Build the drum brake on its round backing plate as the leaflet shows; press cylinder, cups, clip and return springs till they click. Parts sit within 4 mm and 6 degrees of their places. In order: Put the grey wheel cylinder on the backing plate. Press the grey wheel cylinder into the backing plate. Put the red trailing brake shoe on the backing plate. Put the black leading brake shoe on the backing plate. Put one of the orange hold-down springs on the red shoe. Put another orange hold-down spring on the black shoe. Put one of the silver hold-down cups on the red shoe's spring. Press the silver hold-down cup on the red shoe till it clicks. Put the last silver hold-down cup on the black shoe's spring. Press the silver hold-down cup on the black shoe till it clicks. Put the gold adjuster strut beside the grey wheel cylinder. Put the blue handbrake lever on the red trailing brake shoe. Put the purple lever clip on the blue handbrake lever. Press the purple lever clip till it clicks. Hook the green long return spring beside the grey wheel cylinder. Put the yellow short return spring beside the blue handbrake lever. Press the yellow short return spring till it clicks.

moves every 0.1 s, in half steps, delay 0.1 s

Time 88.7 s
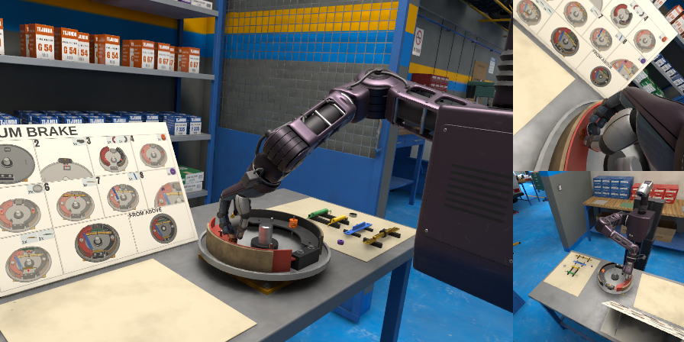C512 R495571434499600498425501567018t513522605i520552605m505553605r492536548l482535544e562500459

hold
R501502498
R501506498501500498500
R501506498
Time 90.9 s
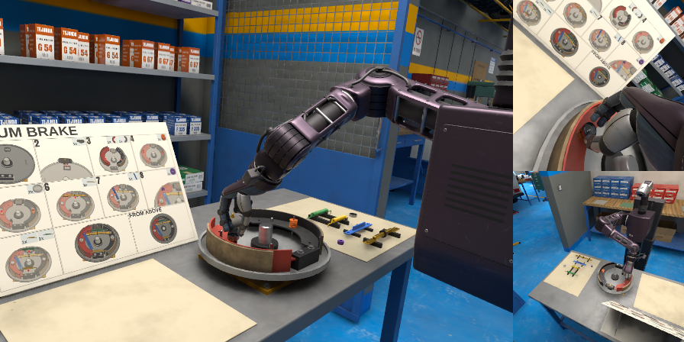C512 R496570434500600500425500567017t513525604i520554605m505555605r492533555l482532550e562499459

Rt500502500i500496500m500495500
Rt501509497i499495498m500496498r500501499l500500499
Rt500502500i500499500m500499500r499500500l500501500
Rt501509497i499495498m500495498r500500499l500500499
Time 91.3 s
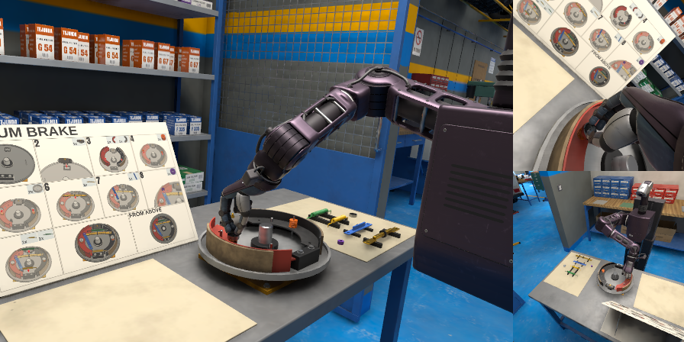C512 R496570434500600500425500567005t513532603i519548604m505549604r492534555l482533550e562499459

Rt499496501i501502501m500502501r500500501l500500501
Rt501507498i500497499m500496499r500500499l500500499
Rt499494502i501503501m500502501r500500501l500500501
R501506498t500504499i499498499m500497499r500500499l500500499
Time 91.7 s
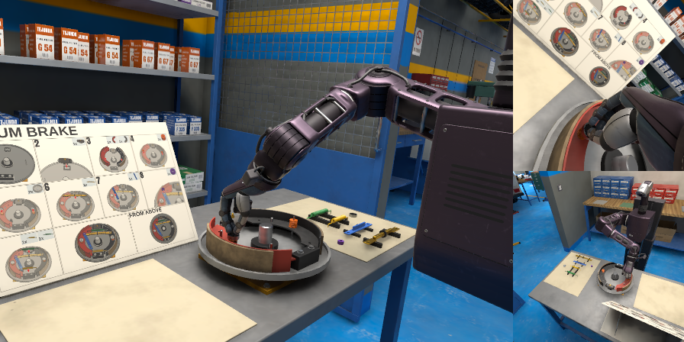C512 R496570434500600500425500567000t513534603i520547604m505547604r492534555l482533549e562499459

R501514498t499495502i500502501m500503501r500500501l500500501
R499514497i500502501m500502501
R501514498t500495501
R500518500t500494501i501503501m500503501
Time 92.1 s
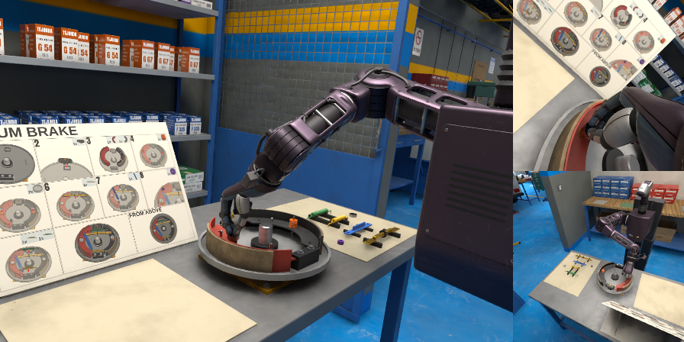C512 R496571434500600500426500567001t513533603i519547604m505548604r492534555l482533550e562500459

R500520500t500493502i501504502
Rt500493502m501504502
R501520498t500492503i501506502
hold
Rt500491503i502507502m500503502
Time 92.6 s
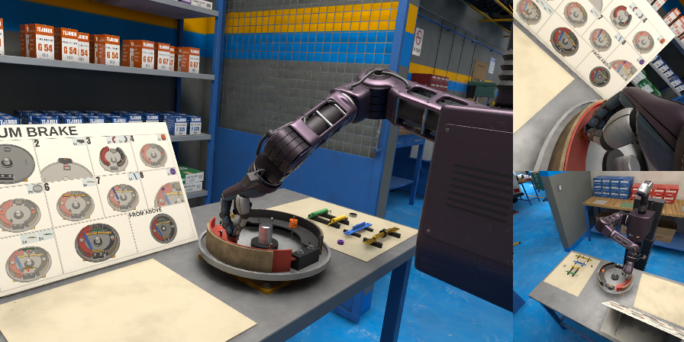C512 R496571434499600501426499567002t513533603i519546605m505549605r492534556l482533550e562500459

Rt499489503i502507502m500503502
R500508500i502508502
R503486503t499487502e508482501
R518472525t500475500i502519500m500515501e529472514
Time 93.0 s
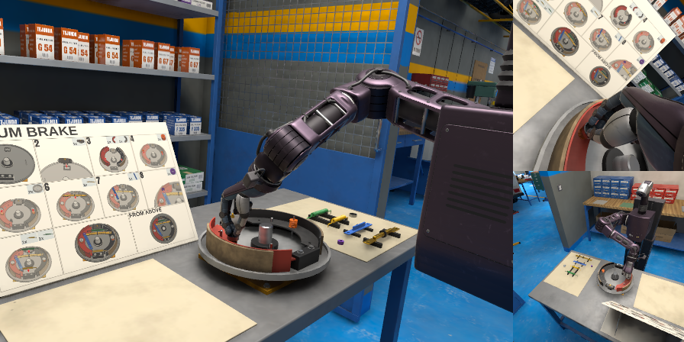C512 R496571434500600500425500567008t513529605i520550606m505550606r492534556l482533550e562500459

R544472557t500485499i499517499m500516500e561474536
R565484578t500493499i499509499m500511499e585486552
R572494588t500501500i498501500m500503499e594492551
R572498589t500502500i499497500e600498547
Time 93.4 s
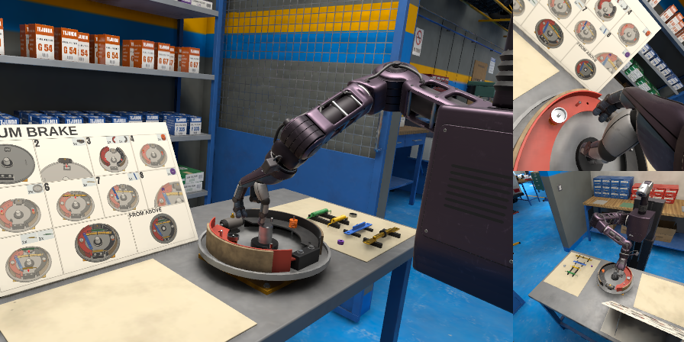C512 R506566447500600500425500567041t512512605i520567605m506565606r492534556l482533550e572496465

R570500589e601500539
R570498589e603504533
R572498589e602506524
R570500589e601506517
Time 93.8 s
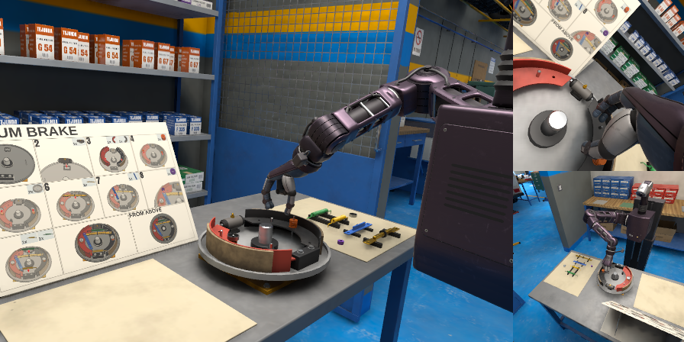C512 R520566465500600500425500567038t513514605i520564605m506565605r492534556l482533550e593496474

R570502589e595510510
R568504588
R570506589e591532505
R570508589
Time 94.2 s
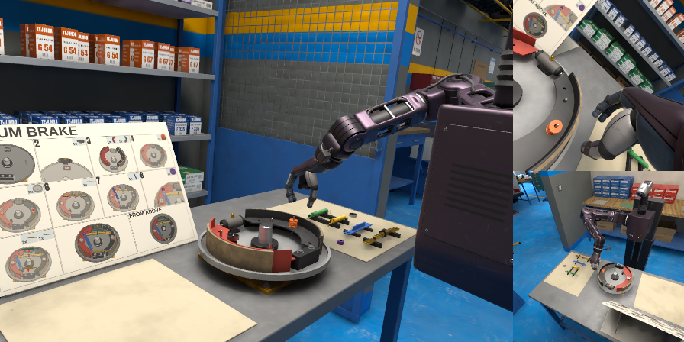C512 R534567484500600500425500566038t513514605i520564605m506565605r492534556l482533550e613498476

R570512589e579538496
R570514589e568538493
R569516586
R569514586
